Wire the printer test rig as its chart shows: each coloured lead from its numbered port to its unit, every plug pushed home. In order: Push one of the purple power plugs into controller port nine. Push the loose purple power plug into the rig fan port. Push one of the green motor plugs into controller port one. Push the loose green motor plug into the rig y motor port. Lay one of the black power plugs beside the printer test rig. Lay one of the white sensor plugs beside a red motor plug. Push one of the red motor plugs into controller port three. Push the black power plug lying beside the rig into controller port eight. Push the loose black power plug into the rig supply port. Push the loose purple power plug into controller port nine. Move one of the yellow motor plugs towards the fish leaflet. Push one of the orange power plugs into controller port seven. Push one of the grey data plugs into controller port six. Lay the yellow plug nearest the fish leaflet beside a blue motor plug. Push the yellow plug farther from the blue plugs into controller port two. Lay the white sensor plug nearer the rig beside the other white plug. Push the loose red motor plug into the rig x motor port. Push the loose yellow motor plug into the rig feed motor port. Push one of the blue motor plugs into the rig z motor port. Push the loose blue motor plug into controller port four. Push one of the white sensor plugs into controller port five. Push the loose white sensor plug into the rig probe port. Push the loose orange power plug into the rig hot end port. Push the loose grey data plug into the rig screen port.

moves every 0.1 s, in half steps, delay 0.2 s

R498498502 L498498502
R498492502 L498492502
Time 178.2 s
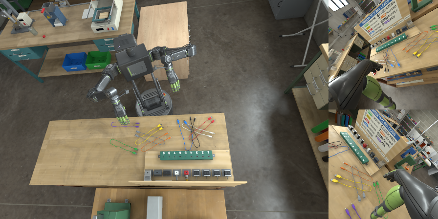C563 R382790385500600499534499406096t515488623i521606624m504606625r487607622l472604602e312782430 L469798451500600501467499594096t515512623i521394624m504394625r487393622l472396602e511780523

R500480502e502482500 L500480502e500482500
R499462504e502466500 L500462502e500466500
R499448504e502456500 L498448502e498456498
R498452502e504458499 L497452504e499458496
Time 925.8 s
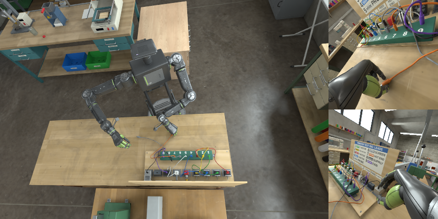C563 R383815339558578478533453418024t515527624i524566625m506567625r490540566l478539559e305779430 L461869372500600500423500564005t514468625i516440625m506456574r490460566l479461559e504818435

Lt500493499i500504500
Lt500497499i500501500
Lt501493498i501506498m500500499r500500499l500500499
Lt501487496i502511496m500500497r500500497l500500497
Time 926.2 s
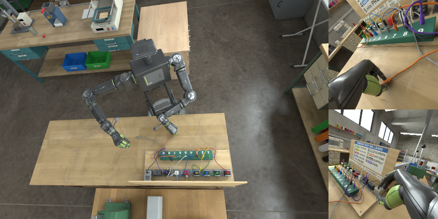C563 R383815339558578478533453418024t515527624i524566625m506567625r490540566l478539559e305779431 L461869372500600500423500564001t515465625i516442626m506456574r490460566l479461559e504818435

Lt501484495i502514495l501500497
Li502513495m500500497r500500497
L502496502i502514495m500500497r500500497l501499498
L502490502m500500497l501499498
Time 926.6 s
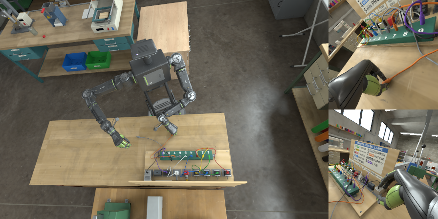C563 R383815339558578478533453418024t515527624i524566625m506567625r490540566l478539559e305779431 L461869372500600500423500564000t515464625i516443625m506456571r490460563l479461556e504818435

L502482502t502485495m500500497r500500497l500500498
L502474502m500500497r500500497l500500498
L501464504
L499460504m500500497r500499498l500499498e504480489
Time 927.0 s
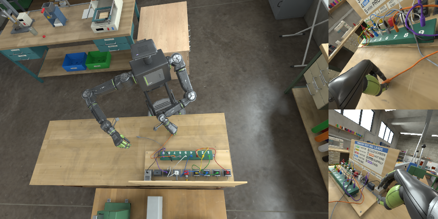C563 R383816339558578478533453418024t515527624i524566625m506567625r490540566l478539559e305779431 L461867372500600500423500564000t514464625i516443625m507456568r491460560l479460554e504817435

L500474502
L502490502m500500497
Lm500499498r499499499l500499499
hold
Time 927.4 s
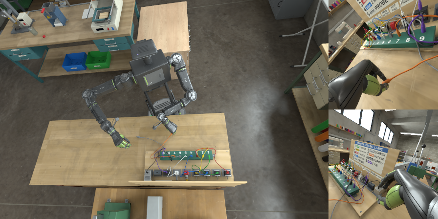C563 R383815339558578478533453418024t515527624i524566625m506567625r490540566l478539559e305779431 L461861372500600500423500564000t514464625i516443625m507456565r491459557l479459552e505814434

R505498505
R514500509503504505500 L502494502496500501500r500498499
R526502512505506507500 L502488502491502502500
R532502513505506507500 L501486504489502504500
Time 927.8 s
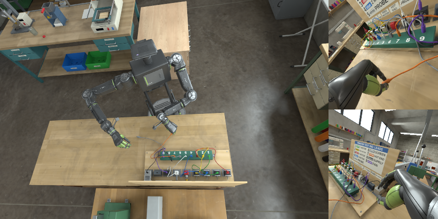C563 R384816339557579478532454417024t515527624i524566625m506567625r490540566l478539559e305779430 L461860372500600499423501564000t514464625i516443625m507455563r490458556l478458551e505814434

R538504514507508508500 L503486505487502505500
R539506516508512510500 L503486505484502507500
R542506515510514512500 L503486507482504507500
R546504514511518515500 L503486507478504506500
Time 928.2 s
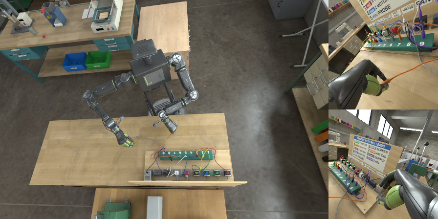C563 R390817341552583479530459414024t515527624i524566625m506567625r490540566l478539559e306779428 L461858372497600491424504565000t514464625i516443625m507455563r490457556l478458551e508814435

R556508518514520519500 L506484509474506509500
R565510520516522522500 L510486512471508510500
R569510521518522522500 L516490513469508512500
R569512521520522523500 L519494516469508512500e547510540
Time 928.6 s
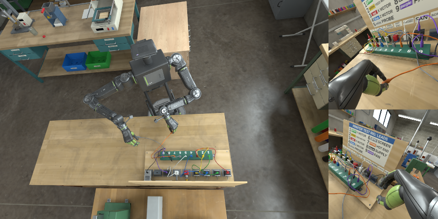C563 R400820344538590481523471407024t515527624i524566625m506567625r490540566l478539559e310779420 L462855373491596474426511566000t514464625i516443625m507455563r490457556l478458551e514816439

R567514520522522523500 L519496518469510512500e548508543
R565514520522522521500e590486419 L519498518469510512500e546510546
R565514520522520521500 L519500518469510512500
R565512520524520521500 L521496517469512512500
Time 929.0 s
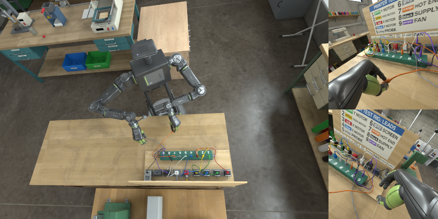C563 R414823348521597491510488401024t515527624i524566625m506567625r490540566l478539559e324778401 L465854375480586454429520568000t514464625i516443625m507455563r490457556l478458551e524819448

R565514520527518520500 L521498517471512510500
R566514518525518519500 L519498516473512511500
R566514518527518520500 L517498516478510510500
R565514520527516518500 L516498513484508507500
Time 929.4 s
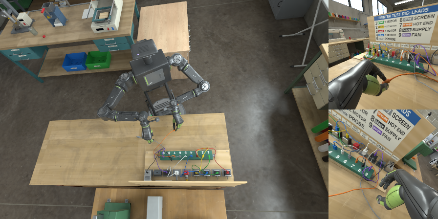C563 R427827353506600507496507400024t515527624i524566625m506567625r490540566l478539559e346776387 L469853378469573438432529568000t514464625i516443625m507455563r490457556l478458551e533821459

R564516517527516516500e602500480 L509498508
R564516517530516514500e601502488
R564516517530514512500e601508494
R562518517531512510500e600512502
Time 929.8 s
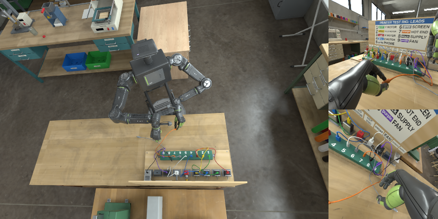C563 R443830357495595530479528406024t515527624i524566625m506567625r490540566l478539559e374775380 L471853379463565434434532568000t514464625i516443625m507455563r490457556l478458551e538822467

R562516517532512511500 L500496502
R561518519533512509500
R559520518533512507500
R553524521532512505500 Lt504485495
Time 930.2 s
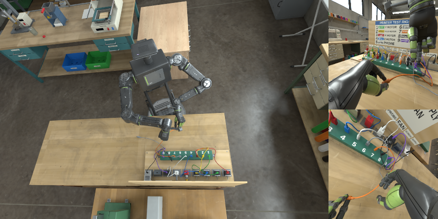C563 R455834361491586550469546416024t515527624i524566625m506567625r490540566l478539559e390777381 L471853379463565434434532568000t514464625i516443625m507455563r490457556l478458551e538821467

R543534529532510503500
R530538533529508500500
R516534530516504499500
R506522522
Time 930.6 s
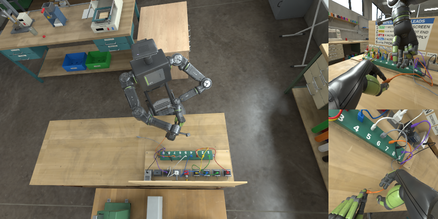C563 R466840367493570571462564433024t515527624i524566625m506567625r490540566l478539559e409783386 L471853379463565434434532568000t515464625i516443625m507455563r490457556l478458551e538821467

R500508512
hold
hold
R498498502
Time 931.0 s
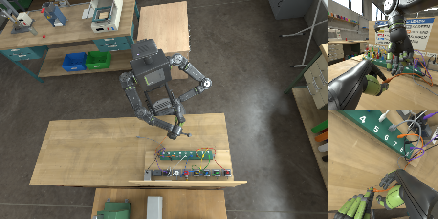C563 R468844371494567574461566436024t515527624i524566625m506567625r490540566l478539559e412787388 L471853379463565434434532568000t515464625i516443625m507455563r490457556l478458551e538821467

hold
hold
L496498501
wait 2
Lt502485495
hold
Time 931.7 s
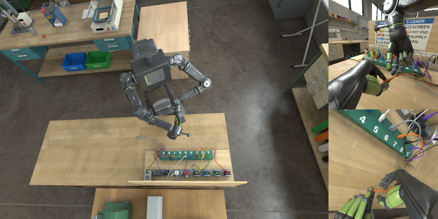C563 R468844371494567574461566436024t515527624i524566625m506567625r490540566l478539559e412787388 L471853379463565434434532568000t515464625i516443625m507455563r490457556l478458551e537822467

hold
R497506504502498498500
R499514506505496497500
R500518510505496495500
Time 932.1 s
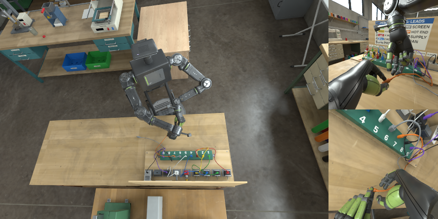C563 R468844371494567574461566436024t515527624i524566625m506567625r490540566l478539559e412787388 L471853379463565434434532568000t515464625i516443625m507455563r490457556l478458551e537822467

R500516512505496495500 L498498502
R499514514505498497500
R501512515
R500506510500500498500
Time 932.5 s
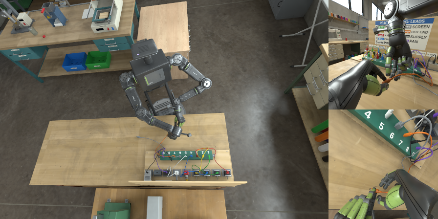C563 R468848373494564577465570438024t515527624i524566625m506567625r490540566l478539559e412791389 L471853379463565434434532568000t515464625i516443625m507455563r490457556l478458551e537822467

hold
hold
hold
hold
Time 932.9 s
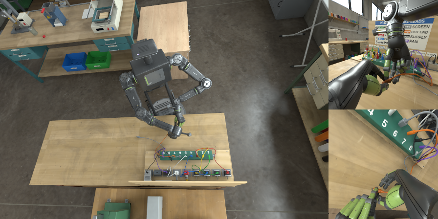C563 R469849374494564577466571438024t515527624i524566625m506567625r490540566l478539559e412791389 L471853379463565434434532568000t515464625i516443625m507455563r490457556l478458551e537822467

hold
R496498501
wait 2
R495498503t500503500i500498500m500497500
R493500503t500504500i500497500m500495500
Rt500504500i500497500
R497498504t500504500i500497500m500495500
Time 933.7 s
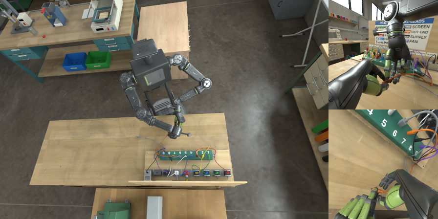C563 R468850374494564577466571438020t515529624i524565625m506564625r490540566l478539559e411792388 L471853379463565434434532568000t515464625i516443625m507455563r490457556l478458551e537822467

Rt500503500i500497500m500495500
Rt500503500i500496500m500495500
Rt500503500i500496500m500495500
Rt500503500i500496500m500495500
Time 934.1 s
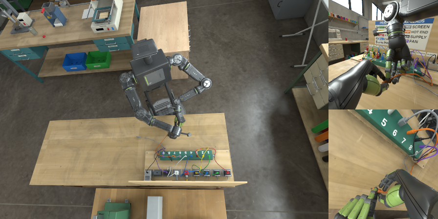C563 R468850374494564577466571438011t515533624i524561625m506558625r490540566l478539559e411792388 L471853379463565434434532568000t515464625i516443625m507455563r490457556l478458551e537822467

Rt500504500i500496500m500495500 Lt501486495i503514494
Rt499500500i500496500m500495500
Rt500502499i499500500m500499499l501500500
Rt501509498i499496499m500496498r500500498l501500499
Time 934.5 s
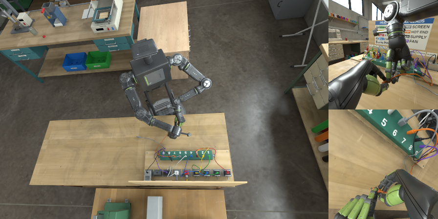C563 R468850374494564577466571438005t515535625i524557625m506553626r490540566l478539559e411792388 L471853379463565434434532568000t515464625i517443625m507455563r490457556l478458551e537822467

Rt501513496i499495498m500495497r500500497l501500497
hold
Rt501509497i499496499m499496498
Rt501503499i499500500m500502499r500500501l500500501
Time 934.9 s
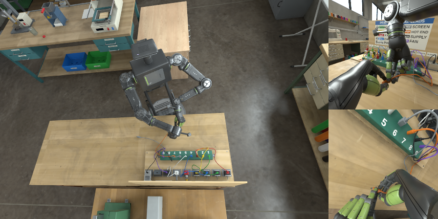C563 R468850374494564577466571438002t515537624i524556625m507553625r490540564l479539557e411792388 L471853379463565434434532568000t515464624i517443625m507455563r490457556l478458551e537822467

Rt501497500i500504500m500507500r500500502l500500502
Rt500495500i500505500m500509500
Rt501494500i500505500m500508500r500500502l500500502
Ri500503500m500504500 Lt504486495
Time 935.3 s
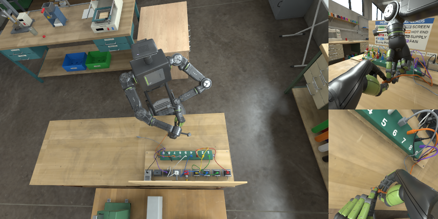C563 R468850374494564577466571438010t515534624i523560625m506559625r490540565l479539558e411792388 L471853379463565434434532568000t514464624i517444625m507455563r490457556l478458551e537822467

Rt500499500m500501500
hold
R496496501
R494494501
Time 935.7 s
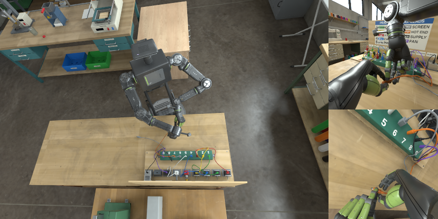C563 R468850374494564577466571438017t515531624i523563625m506563625r490540566l479539559e411792388 L471853379463565434434532568000t515464624i517444625m507455563r490457556l478458551e537822467

R494494501498502498500
hold
R496498501500500500500
hold
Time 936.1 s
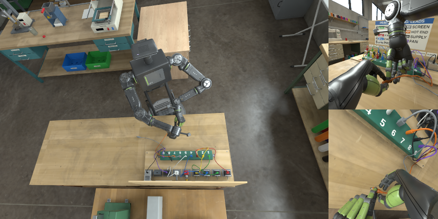C563 R467849374495564576466571438016t515531624i523563625m506563625r490540566l479539559e409791388 L471853379463565434434532568000t515464624i517444625m507455563r490457556l478458551e537822467

hold
Rt500504500i500495500m500495500
hold
Rt500504500i500495500m500495500
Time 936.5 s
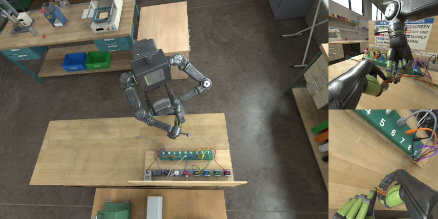C563 R467849374495564576466571438016t515531624i523563625m506562625r490540566l479539559e410791388 L471853379463565434434532568000t515464624i517444625m507455563r490457556l478458551e537822467

Rt500504500i500495500m500495500 Lt504485495
Ri500495500m500495500
Rt500504500i500494500m500495500
Rt500502499i500497499m500499499
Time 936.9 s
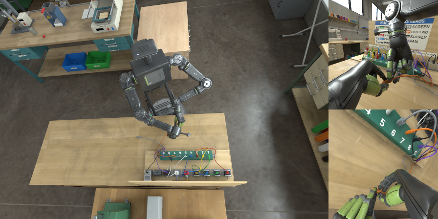C563 R467849374495564576466571438004t515536624i524556626m506555625r490540566l479539559e410791388 L471853379463565434434532568000t515464624i517444625m507455563r490457556l478458551e537822467

Rt501508498i499495498m500496498r500500498l500500499
Rt501509498i499494498m500495498r500500497l500500497
Rt501509497r500500497
Rt501510497i498494498m499495498r500500497l501501497
